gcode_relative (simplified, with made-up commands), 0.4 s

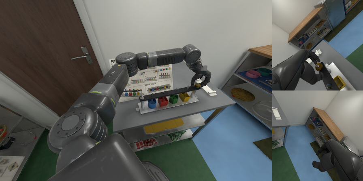R 475 -370 322, 0 0 -100, 100 0 0, 12, tips 14 28 125, 15 66 126, 6 43 74, -10 41 66, -22 39 60. L 634 164 123, -1 0 -100, -80 60 0, 37, tips 14 -21 124, 23 -73 125, 7 -72 125, -10 -40 61, -22 -40 55. Base. Head 50 41. Camera 99 64 518, 41 58 -70, 76 -64 -8

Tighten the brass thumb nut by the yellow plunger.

T1 G91 G1 X-0.4 Y0.1 Z0.2
T2 G91 G1 X0.1 Y-0.3 Z0.3 A0.3 B0.0 C38.2 S35.3
T2 M100 (thumb) 1.1 -1.5 0.5
T2 M100 (index) 0.0 1.7 0.8
T2 M100 (ring) 0.1 0.1 1.5
T2 M100 (little) 0.2 0.9 3.0
